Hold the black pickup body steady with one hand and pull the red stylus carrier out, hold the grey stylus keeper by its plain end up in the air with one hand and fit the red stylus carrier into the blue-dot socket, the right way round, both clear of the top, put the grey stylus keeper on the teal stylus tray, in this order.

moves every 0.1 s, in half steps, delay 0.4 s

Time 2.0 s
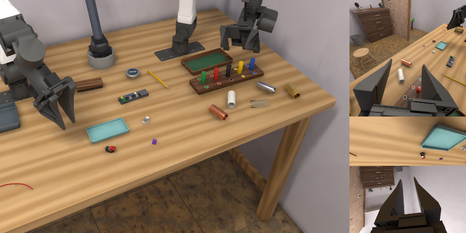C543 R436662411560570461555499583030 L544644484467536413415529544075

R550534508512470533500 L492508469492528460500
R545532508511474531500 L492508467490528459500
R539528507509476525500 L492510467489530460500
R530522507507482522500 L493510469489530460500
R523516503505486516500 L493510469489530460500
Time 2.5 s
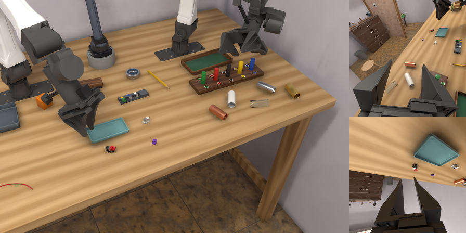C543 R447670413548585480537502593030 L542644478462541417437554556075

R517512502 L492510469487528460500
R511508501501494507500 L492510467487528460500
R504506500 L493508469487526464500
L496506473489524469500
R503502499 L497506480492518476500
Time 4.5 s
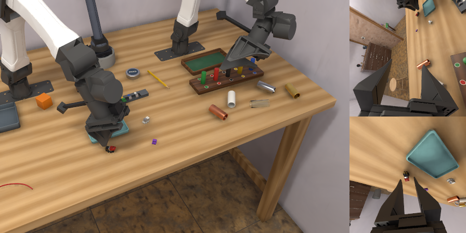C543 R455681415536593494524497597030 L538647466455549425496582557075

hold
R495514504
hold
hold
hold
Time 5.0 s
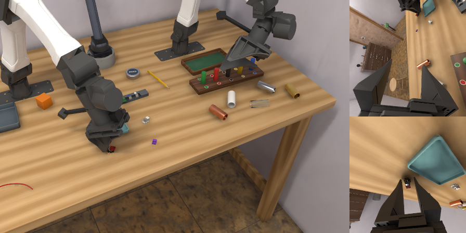C543 R454684414535593494524497597030 L538647466455549425496582557075

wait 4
R503506499503502499500
R509502496501502498500
R512502495
R513500493499500497500
R510500494499500497470
hold
hold
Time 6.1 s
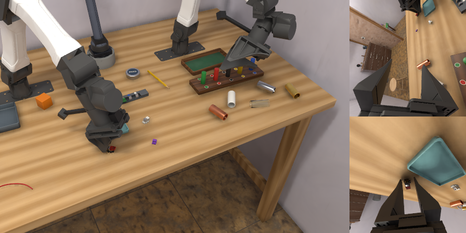C543 R455685414535593494524497597030 L538647466455549425496582557075

hold
R509498496
R509494496 L496502491495506493500
R509486496499500497500 L487502486490512488500
R509468500499496493500 L473502482485520481500
R510448507499488488500 L464502479480524478481
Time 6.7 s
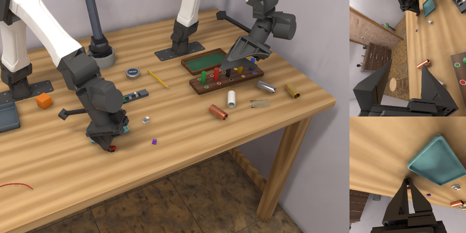C543 R455685414535593494524497597010 L538647466455549425496582557075

R514434516499478479500 L457500478474528475500
R519428519497470471500 L453498478473530475500
R522434523495466466500 L450496479473530475500
R516446526495466466500 L448494478473530475500
R513456527497466467500 L448494478472530476500
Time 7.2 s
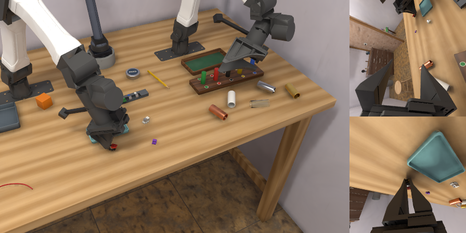C543 R456681415538592496521496598010 L534648463452548426510586549056

R511460526497466467500 L448494478472530476500
R513460527495466466500 L450496479472530476500
R513460527496466464500 L449496480470530475500
R516458526496464464500 L449494480471532474500
R517460524496466464500 L448494479473532475500
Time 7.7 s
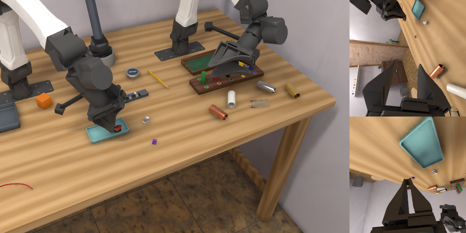C543 R460670420558581505496496600010 L525648458445544429534589529056

R514464521496470469500 L449494480473532475500
R510470519496474473500 L452490475469530473500
R509476514497482480500 L456490472469530473500
R506482510497488485500 L457490471469528473500
L458492472469528473500
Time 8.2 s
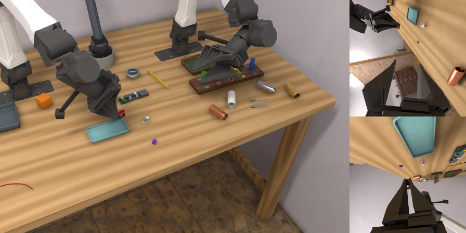C543 R463662425573566520471502596010 L515649454438542434553585504056

R501490503498496495500 L457496471469528473500
R500492500 L456498472472530472500
L457498471474530473500
L458502472474528473500
L457504473475528474500
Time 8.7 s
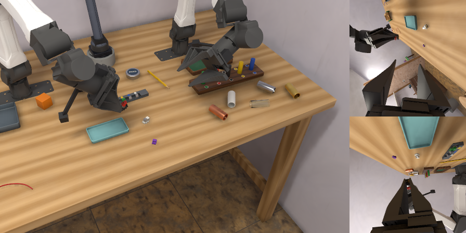C543 R465659428576559527462506592010 L505648449432541439565572476056

L457506475475528474500
L456504472475528474500
L456504472475528474500
L455504474475528474500
L457504475475528474500
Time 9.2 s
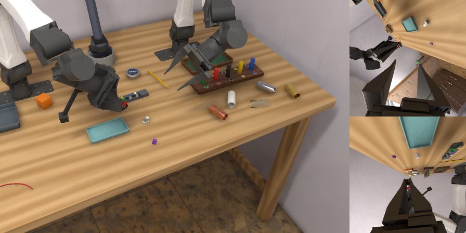C543 R465659428576559528462507592010 L496648444427543446568552449056

L457504475475528474500
L457504475475530474500
L455504474475530474500
L456504477475528474500
L457506478475528474500
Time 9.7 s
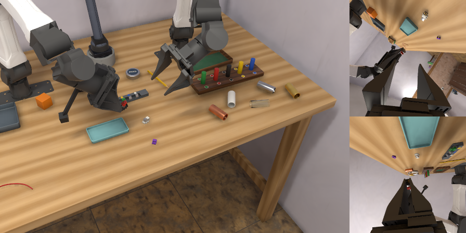C543 R465659428576559527462507592010 L487648439425547453563529428056

L460506477479526476500
L465504480482522479500
L473504483486518484500
L481504488490512488500
L489504490493508492500
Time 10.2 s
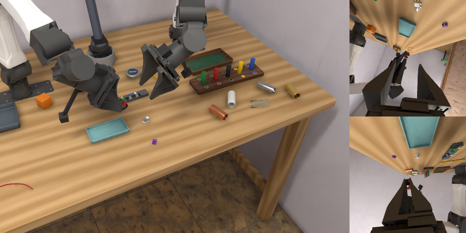C543 R465659428576559527462507592010 L478649435425552459550503413056

L492504494
hold
hold
hold
L487502495493502501500
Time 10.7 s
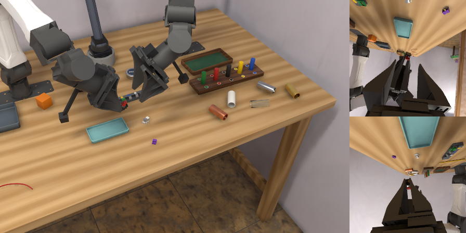C543 R465659428576559527462507592010 L473649432426556462540491409056

L476502494485504503500
L466510491479506505500
L462514491478506504500
L464516490
L471516491
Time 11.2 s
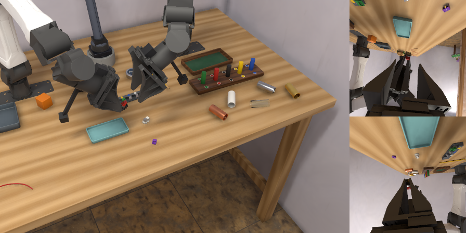C543 R465659428576559527462507592010 L471649431425554461539488409056

L481510493
L489506492
L493508496
L495510497
hold
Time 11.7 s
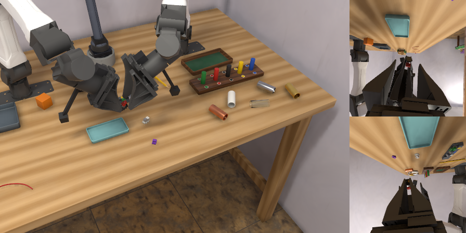C543 R465659428576559527462507592010 L465652429423548458537479409056

hold
hold
L496504495
L497500494
L497498494
L495498493
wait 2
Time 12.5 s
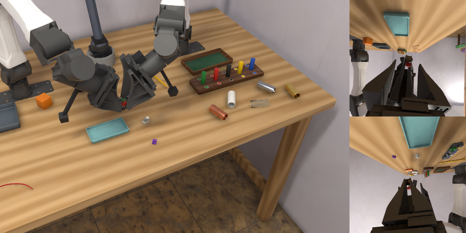C543 R465659428576559527462507592010 L465652429423548458537479409056

hold
L496502495
L494500495
hold
L496502495
hold
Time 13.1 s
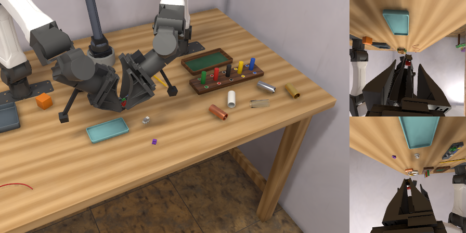C543 R465659428576559527462507592010 L464652428423548458537479409056

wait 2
L496504498503500499460
L496504498503500499460
L496504498503500499460
L496504498503500499480
hold
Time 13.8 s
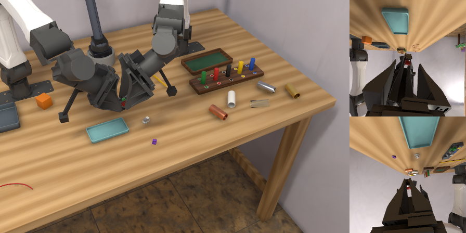C543 R465659428576559527462507592010 L464651428423548458537479409054

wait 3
R497498501501500503500 L503492499498500499500
R495504502503504508500 L511480501497500501500
R492506503503506511500 L512470502495500502500
R491510500502506514500 L514462503
R489510499502506514500 L517454502493498501500
R488512498502508514500 L520452501
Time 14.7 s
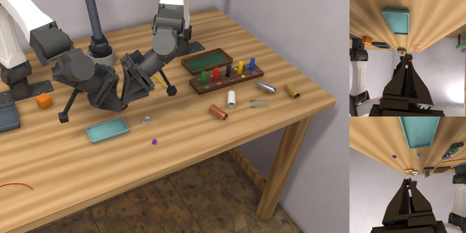C543 R465659428576559528462506592010 L464651428423548458537479409011

R483518498503508515500 L518452500490498502500
R481520497502508517500 L515450497
R479522498503508520500 L516448495
L516448495487498502500
R476526499504508518500 L513450496
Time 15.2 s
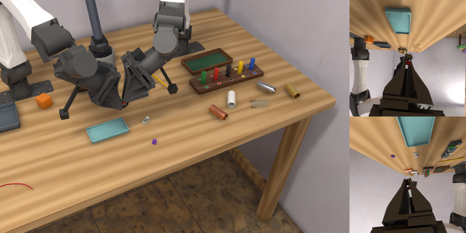C543 R465659429575560528462504593010 L465650429423549459537480409011

R486516497502506513500 L506458497
hold
R495508497
hold
hold
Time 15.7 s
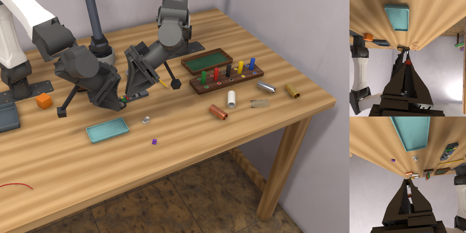C543 R463660429571565526465501594010 L468644429424547455538477410011

R495510493503508508500 L517484511496500500500
R493518487502514514500 L534484525497498496500
R490526479501524521500 L560488545497496492500
R488532471500530527500 L576494562499494488500
R487534468500534530500 L588500573500492487500
R487536468500534531500 L592502575502492488500
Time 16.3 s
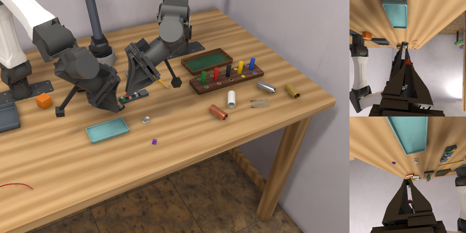C543 R462662429570567525467499594010 L469643429424546455538476411011

R487536468500536531500 L592500575500492487500
R486536470500536531500 L592498575500492487500
R486538470500536530500 L590496574500492487500
R486540470500534530500 L587494570499492488500
R486546470500534530500 L576494562498494490500
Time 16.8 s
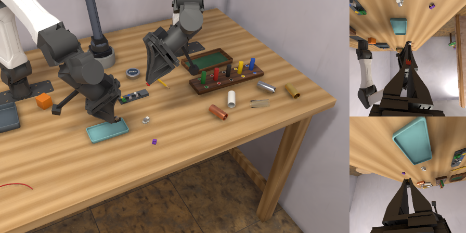C543 R459669423559580510489495599010 L486642441430552450541472413011

R487550473500532530500 L561494552499494493500
R492552480500524522500 L543496538498496495500
R497550489500514513500 L529496526
R501540494 L516498517
R504530497 L505498512500500500500
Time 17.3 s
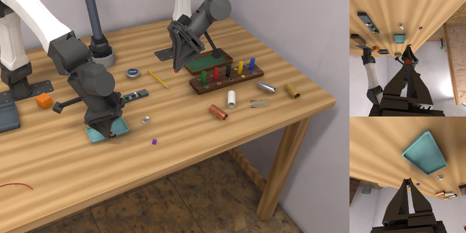C543 R455678416540592496518496598010 L506641456440559446544467416010

R499524502501502503500 L501498507
R495522504503502504518
hold
hold
hold
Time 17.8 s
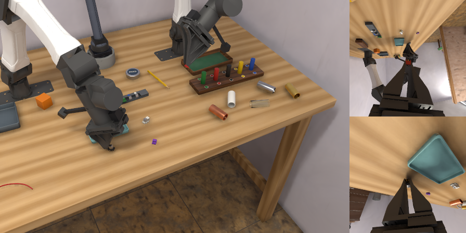C543 R455684414536593493524498597010 L509641459441559445544467417010

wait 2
R495492502
R495470506501500503500
R498440521501494503500
R510416537498488499500
R529418562496478495500
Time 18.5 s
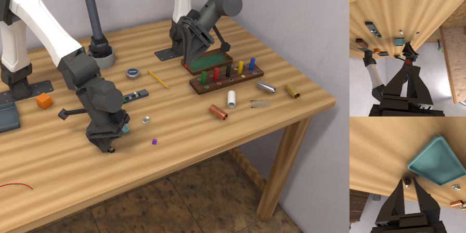C543 R455685414535593494524497597028 L510641459441559445544467417010

R543440586494468495522
R550464603495464497500
R552476608496462498500
R550482612498462499500
R547484613498462499500
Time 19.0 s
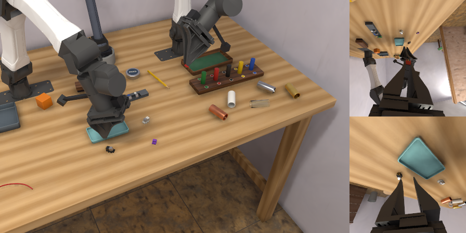C543 R456675425534594499514496599039 L510641459441559445544467417010

R549482613496462498500
R548486615497462501500
R546496614497462501500
R544512611498462504500
R532522598498468504500
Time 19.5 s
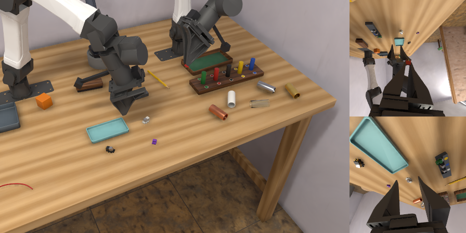C543 R467672448533594508486497599050 L510641459441559445544467417010

R526526579498474504500
R520522558498480504500
R520516540497484501500
R517510524498490499500
R511508513
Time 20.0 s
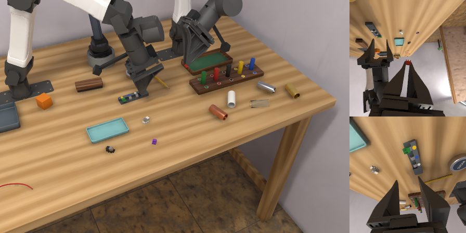C543 R474673470530594515463497593050 L510641459441559445544467417010

hold
hold
hold
R503516508502492501500
R497530514504490505500
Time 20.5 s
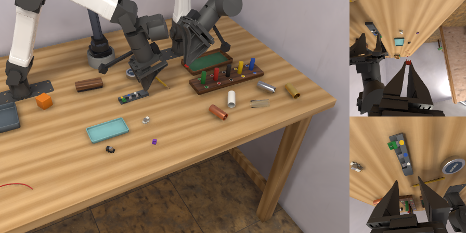C543 R476675475528594517457497590050 L510641459441559445544467417010

R495542518506488505500
R494548515505488507500
R494548511
R495542506504494505500
R495534506503496504500
hold
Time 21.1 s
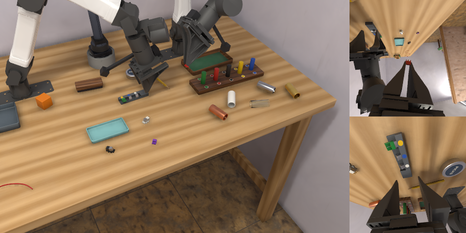C543 R476679477526594520453494588050 L510641459441559445544467417010

R498516504
R496514503
hold
hold
R495512504501498503460
